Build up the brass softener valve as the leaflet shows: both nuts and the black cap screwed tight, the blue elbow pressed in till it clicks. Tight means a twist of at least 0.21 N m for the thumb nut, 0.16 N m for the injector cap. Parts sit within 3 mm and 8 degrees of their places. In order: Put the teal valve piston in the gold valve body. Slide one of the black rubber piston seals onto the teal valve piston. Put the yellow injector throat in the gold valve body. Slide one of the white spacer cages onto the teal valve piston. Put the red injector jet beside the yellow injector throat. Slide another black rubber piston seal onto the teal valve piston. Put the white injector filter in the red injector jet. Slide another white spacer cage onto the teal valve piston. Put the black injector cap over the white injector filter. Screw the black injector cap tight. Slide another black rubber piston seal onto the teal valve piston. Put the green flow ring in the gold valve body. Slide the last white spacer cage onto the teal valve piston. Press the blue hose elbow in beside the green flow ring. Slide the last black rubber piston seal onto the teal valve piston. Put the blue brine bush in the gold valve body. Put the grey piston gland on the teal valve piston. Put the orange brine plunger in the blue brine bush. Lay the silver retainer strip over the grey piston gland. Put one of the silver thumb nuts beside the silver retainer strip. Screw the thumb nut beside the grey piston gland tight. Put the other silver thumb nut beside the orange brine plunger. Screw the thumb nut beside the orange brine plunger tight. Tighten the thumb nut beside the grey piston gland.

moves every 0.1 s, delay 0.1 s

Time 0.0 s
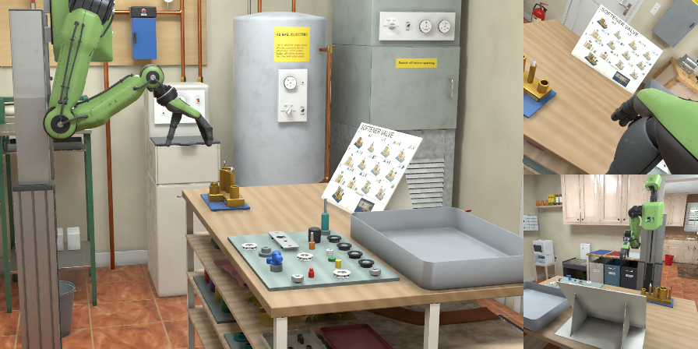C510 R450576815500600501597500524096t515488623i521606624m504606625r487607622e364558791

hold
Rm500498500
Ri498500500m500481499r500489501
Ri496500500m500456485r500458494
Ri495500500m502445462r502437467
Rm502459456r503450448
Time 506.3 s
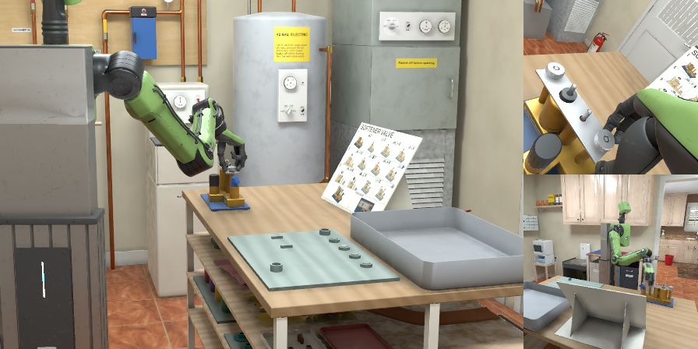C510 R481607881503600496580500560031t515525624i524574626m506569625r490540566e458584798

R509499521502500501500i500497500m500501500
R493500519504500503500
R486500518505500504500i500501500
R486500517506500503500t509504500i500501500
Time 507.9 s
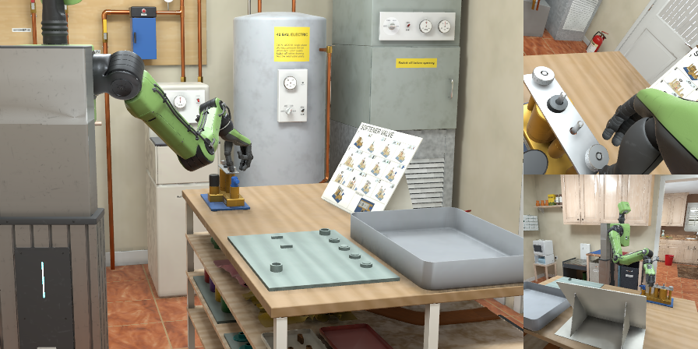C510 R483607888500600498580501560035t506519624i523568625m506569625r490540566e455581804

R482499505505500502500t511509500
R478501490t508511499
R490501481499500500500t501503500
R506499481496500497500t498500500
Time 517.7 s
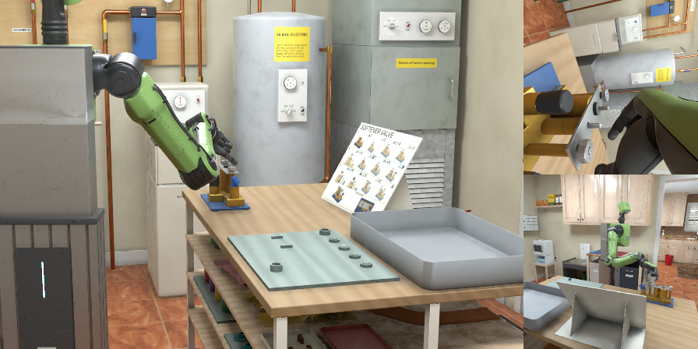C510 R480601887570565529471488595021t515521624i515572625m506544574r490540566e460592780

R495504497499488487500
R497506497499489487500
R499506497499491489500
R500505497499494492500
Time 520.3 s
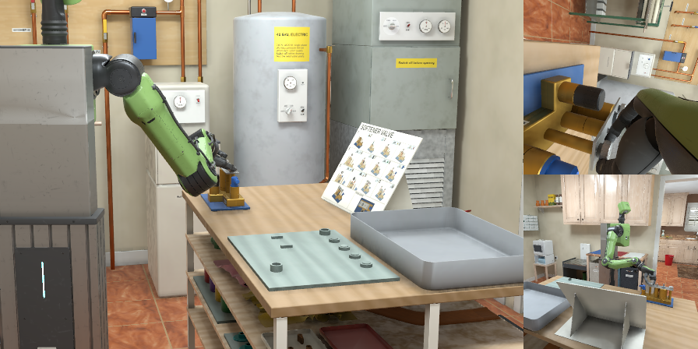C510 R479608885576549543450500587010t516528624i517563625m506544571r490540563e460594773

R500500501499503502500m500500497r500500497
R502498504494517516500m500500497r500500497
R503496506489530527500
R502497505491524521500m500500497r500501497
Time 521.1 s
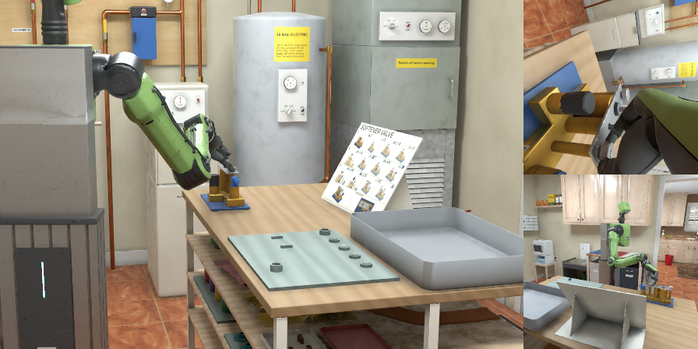C510 R478608886567572514479500598011t513527624i516562624m507544564r490541557e455592787

Rt502512497i502489497m500500501r500500501
Rt500499500i500501500
Rt500498500i500502500r500499501
Rt500497500i500502500
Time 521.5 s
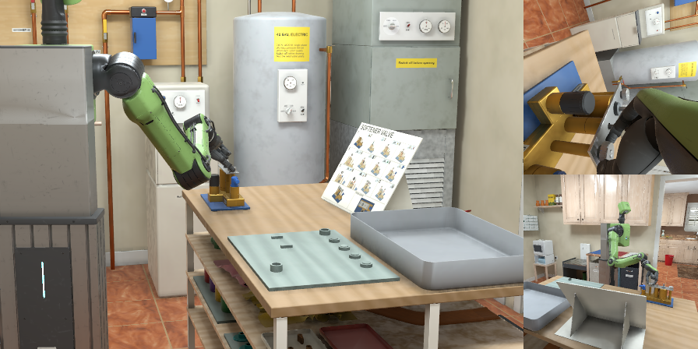C510 R479607886568572514479501598014t513525624i516565625m507544565r490541558e455592787

Rt500497500i500503500
R500500500t501494500i500508500m500500504r500499503
Rt501496500i499508500m500500506r500499506
Rt501499500i499504500m500500506
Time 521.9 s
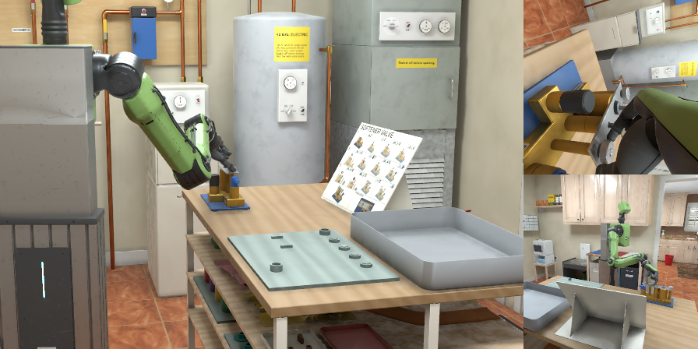C510 R479607886568572514479501598023t514520624i516573625m507544569r490540561e455592787

Ri499500500m500500505r500500505
hold
hold
R499501498502492493500
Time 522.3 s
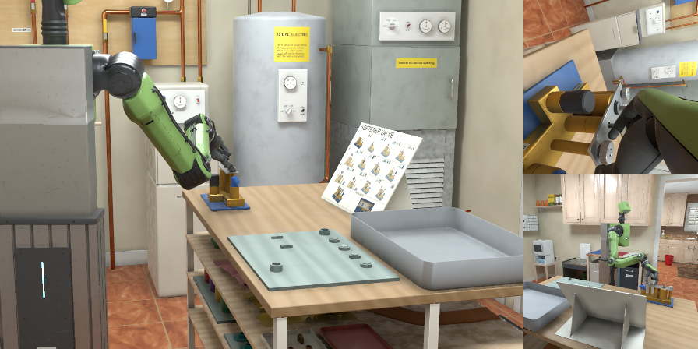C510 R479607886568572514479501598022t514521624i515573625m507544573r490540565e455592787

R498502497505483485500
R499502496507479481500
R499502496508480482500t500504500i500497500
R499502497505487489500t500505500i500496500
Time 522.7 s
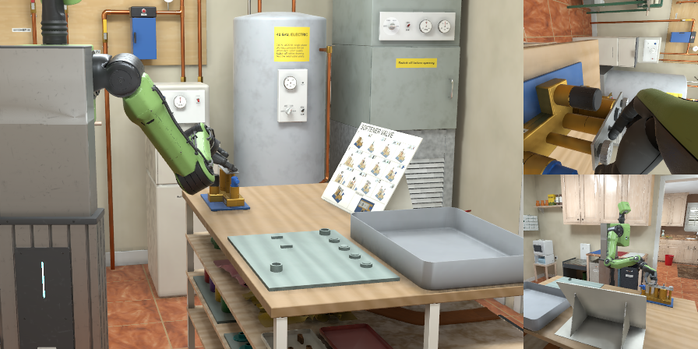C510 R479607886575555535457501590022t515521624i515573625m507544574r490540566e458594778

Rt500505500
Rt500505500i500496500
Rt500504500i500496500
Rt500499500
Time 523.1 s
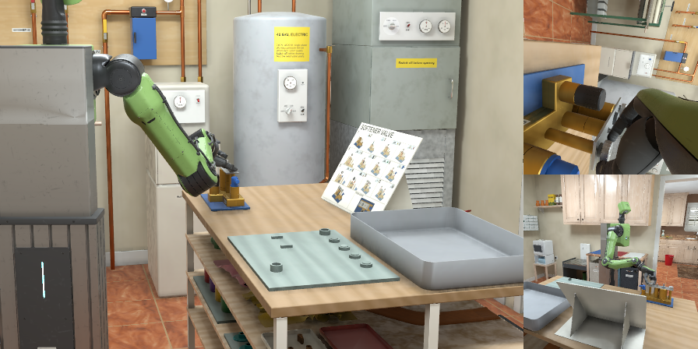C510 R479608885576549543450501587015t515526625i515568625m507544574r490540566e460594773

Ri500496500
Rt501503499i500499500
R499500501500500500500t502520494i502484495m500500499r500500499
R500500500t504536486i505470486m500500497r500500497
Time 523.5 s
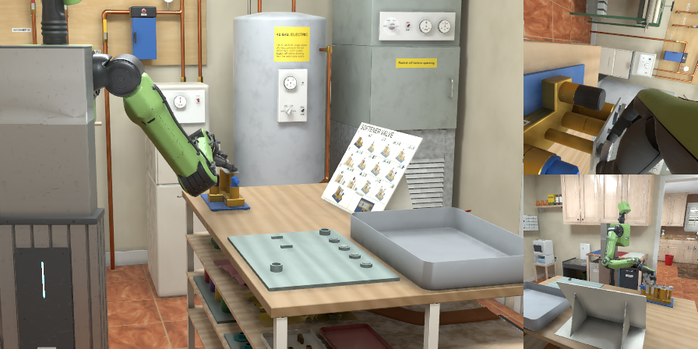C510 R479608885576549543451501587013t515526624i515565625m507544573r490540565e460594773

Rt506545478i508461478
Rm500500497r500500497
R499500501499503503500m500500497r500500497
R500497504494517516500m500500497
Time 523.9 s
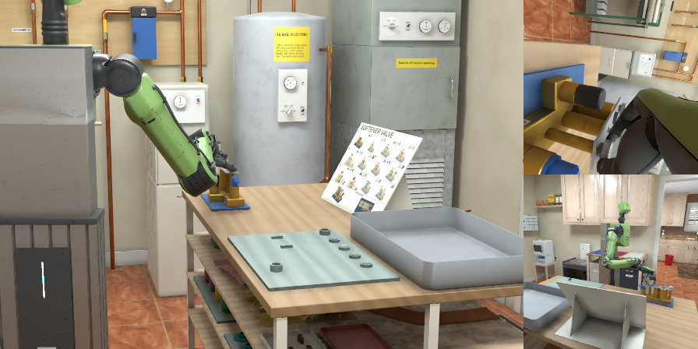C510 R479608885576551541452500588010t515528624i516564624m507544569r490540561e460594774

R501495506489530527500m500500497r500500497
R501496505492523520500
R501498502497510508500i507463480m500500497r500501497
Rt509545477i507465481m500500497
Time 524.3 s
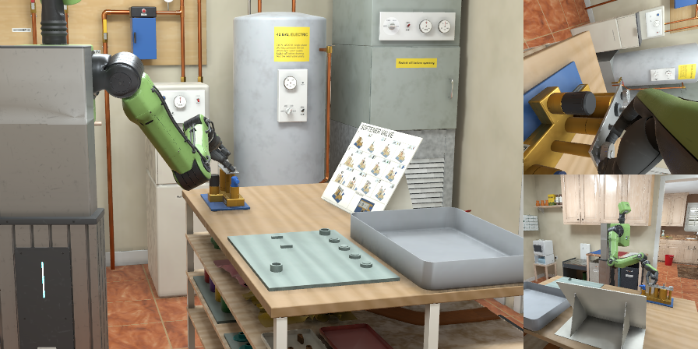C510 R478608886568572514479501598010t513527624i516562624m507544567r490540559e456592786

hold
Rt507535486i505472487r500501499
Rt502513497i502490497m500500501r500500501
Rt500499500i501501500
Rt500498499i500502500r500499501
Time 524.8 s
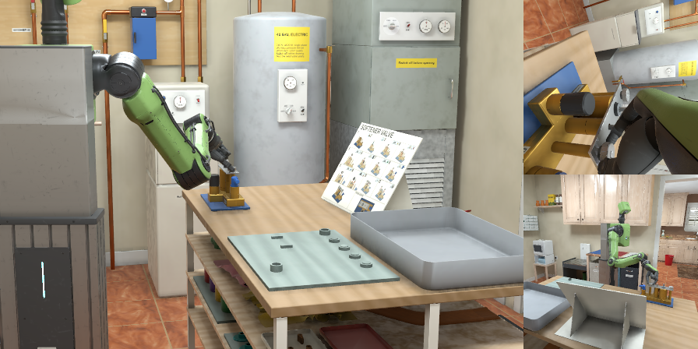C510 R478607886567573514479500598012t513526625i516563624m507544564r490541557e455592787

Rt500498499i500503500
Rt500497499i500504500
Rt501493500i499509501m500500504r500500503
Rt502496500m500500506r500499505
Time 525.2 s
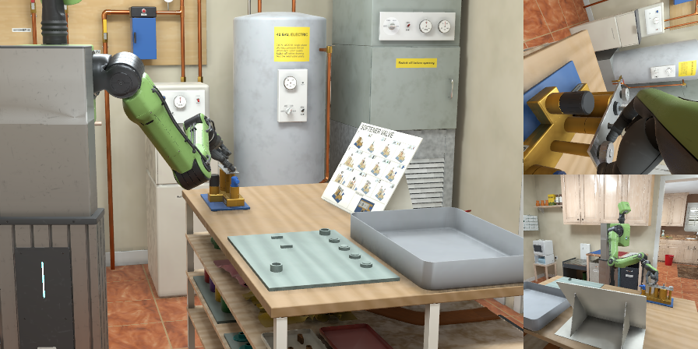C510 R479607886567573514480500598017t513523624i516567624m507544565r490541558e455592787

Rt502499501i499504501m499500506r500499506
Ri499499500m499500505r500500505
Ri500498500
Rm500500502
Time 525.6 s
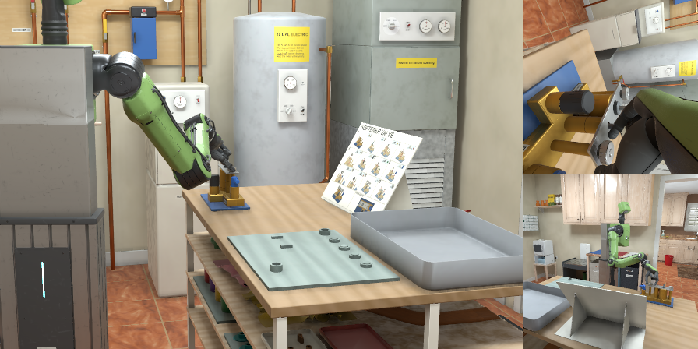C510 R479607886567573514480500598023t515520625i515573625m506543573r490540565e456592787

Rr500500501
R499498500
R500492500500501500500
R500485500
R500482501500502500500
